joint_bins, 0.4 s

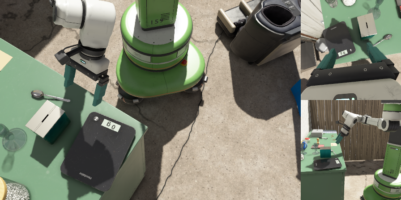R joints 128 87 -79 130 -109 77 51, 542 -366 185, 39 -39 -84, -74 -68 -3, 94. Torso joints 389. Camera 927 -261 917, -40 9 -91, 22 98 0

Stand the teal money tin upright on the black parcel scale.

146 111 112 94 116 94 71 255 128
